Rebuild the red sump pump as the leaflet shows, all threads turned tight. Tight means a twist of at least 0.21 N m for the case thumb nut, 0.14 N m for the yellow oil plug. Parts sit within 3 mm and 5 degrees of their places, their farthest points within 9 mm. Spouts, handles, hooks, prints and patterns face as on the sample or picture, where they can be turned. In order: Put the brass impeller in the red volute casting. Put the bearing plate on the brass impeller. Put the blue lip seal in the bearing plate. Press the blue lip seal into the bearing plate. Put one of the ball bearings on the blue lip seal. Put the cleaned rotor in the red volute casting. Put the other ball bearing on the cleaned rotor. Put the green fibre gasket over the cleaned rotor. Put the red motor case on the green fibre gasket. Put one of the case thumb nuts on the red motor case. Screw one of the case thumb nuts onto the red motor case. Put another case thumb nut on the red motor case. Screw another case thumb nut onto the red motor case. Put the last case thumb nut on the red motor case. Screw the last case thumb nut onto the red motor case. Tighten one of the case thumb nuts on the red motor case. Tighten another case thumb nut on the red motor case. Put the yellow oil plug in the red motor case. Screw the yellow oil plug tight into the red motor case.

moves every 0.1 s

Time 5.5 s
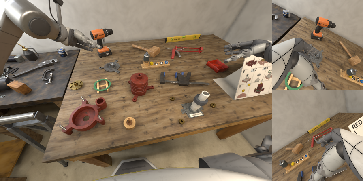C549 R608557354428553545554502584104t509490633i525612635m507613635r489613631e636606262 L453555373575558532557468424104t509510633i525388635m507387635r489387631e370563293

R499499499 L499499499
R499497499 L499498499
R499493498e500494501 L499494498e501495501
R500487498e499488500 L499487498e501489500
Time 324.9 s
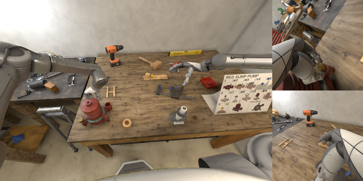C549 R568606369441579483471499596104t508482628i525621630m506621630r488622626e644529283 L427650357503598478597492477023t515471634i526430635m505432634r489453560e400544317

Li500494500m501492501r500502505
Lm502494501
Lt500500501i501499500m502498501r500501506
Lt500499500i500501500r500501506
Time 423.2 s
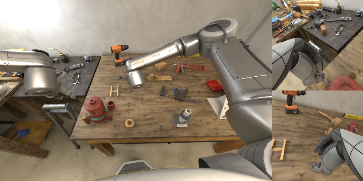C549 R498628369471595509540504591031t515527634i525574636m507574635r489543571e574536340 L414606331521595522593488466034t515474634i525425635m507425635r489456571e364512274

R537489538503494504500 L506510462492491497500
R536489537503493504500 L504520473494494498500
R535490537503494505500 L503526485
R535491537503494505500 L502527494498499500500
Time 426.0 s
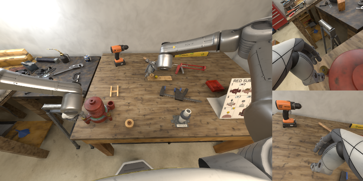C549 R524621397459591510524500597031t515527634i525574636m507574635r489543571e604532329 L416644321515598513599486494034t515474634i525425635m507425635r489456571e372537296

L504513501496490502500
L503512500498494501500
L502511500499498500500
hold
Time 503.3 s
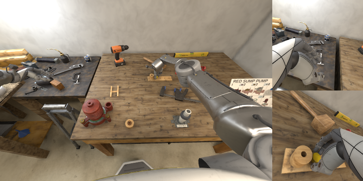C549 R555663436500600500549500587029t515529634i526574636m507574635r489543571e566573337 L355612378555576534553500415031t515473634i525426635m507426635r489456571e350558253

Rt501505500i500494500m500495500
Rt501504500i500494500m500495500
Rt501504500i500494500m500495500
Rt500499500i500499500m500495500
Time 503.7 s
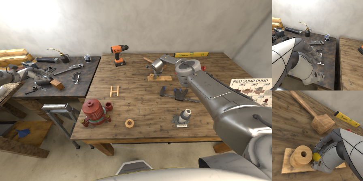C549 R555663436500600500549500587022t515531635i526569636m507570635r489543571e566573337 L355612378555576534553500415031t515473634i525426635m507426635r489456571e350558253

Rt500502499i500497499m500499500
Rt501511497i499494498m500497498r500501499
Rt502519494i499491497m500494497r500500497
Rt502521494i498490497m499492497
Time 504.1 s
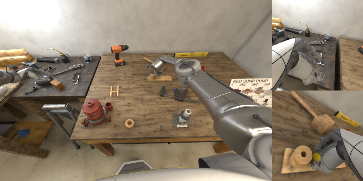C549 R555663436500600500549500587019t516532634i526568636m507568635r489543569e565573337 L355612378555576534553500415031t515473634i525426635m507426635r489456571e350558253

Rt502520494i498489497r500500497
R502496497t502520494m499492497r500500497
R502492497t502520494r500500497
R501488497t502520494i498488496r500500497
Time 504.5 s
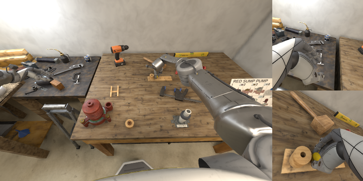C549 R555661436500600500549500587019t516533634i526568636m506568635r489543566e567572338 L355612378555576534553500415031t515473634i525426635m507426635r489456571e350558253

R501485497t502520494r500501497
R501485497t502521493i498487496m500491496r500501497
R502486497t502521493r500501497
R501489497t502521493r500501498
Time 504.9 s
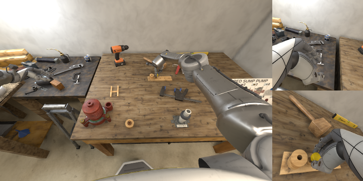C549 R555656435500600500549500587019t516533634i526568636m506568635r489544562e570567339 L355612378555576534553500415031t515473634i525426635m507426635r489456571e350558253

Rt501521493r500501498
Rt501521493r500502499
Rt501521493
Rt501521493
Rt501521493
Rt501521493
R501499499t501521493
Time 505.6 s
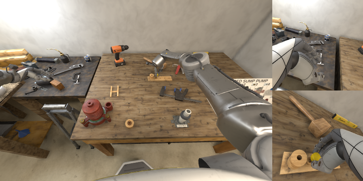C549 R555655435500600500549500587019t516533634i526568636m506568635r489547560e571566339 L355612378555576534553500415031t515473634i525426635m507426635r489456571e350558253

Rt501521493
Rt501521493
Rt501521493
Rt501521493
R502497497t501521493
R502489497t501521493
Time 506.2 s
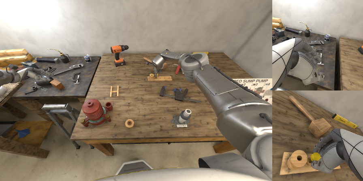C549 R555655436500600500549500587019t516533634i526568636m506568635r489547560e571566339 L355612378555576534553500415031t515473634i525426635m507426635r489456571e350558253

R501478498t501521493
R500464498t501521493
R501454497t501521493
R501448498t501521493
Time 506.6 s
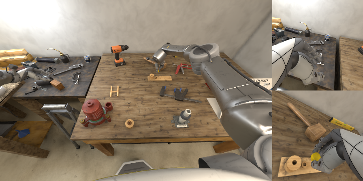C549 R555641435500600501549499587019t516533634i526568636m506568635r489547560e576554339 L355612378555576534553500415031t515473634i525426635m507426635r489456571e350558253

R500446497t501521493m500492497
R496447494499498500500t501521493
R490451489499495500500t501521493
R480461480499492500500t501521493
